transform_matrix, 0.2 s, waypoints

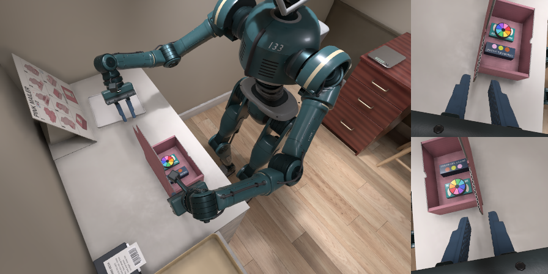R 563 -193 219, 3 56 -83, 100 -7 -1, 26. L 580 184 223, -3 -58 -82, -100 5 0, 26. Base. Camera 737 460 977, -39 -44 -81, -79 61 5
right matrix: 0.064 0.997 0.035 0.563 0.823 -0.072 0.563 -0.193 0.564 -0.007 -0.825 0.219; gripper: 0.026
left matrix: -0.044 -0.999 -0.026 0.580 -0.815 0.051 -0.578 0.184 0.578 -0.004 -0.816 0.223; gripper: 0.026
base: 0.000 0.000 0.000

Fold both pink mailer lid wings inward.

right matrix: 0.064 0.997 0.034 0.563 0.823 -0.072 0.564 -0.175 0.565 -0.007 -0.825 0.195
left matrix: -0.044 -0.999 -0.026 0.580 -0.815 0.051 -0.578 0.170 0.578 -0.004 -0.816 0.200
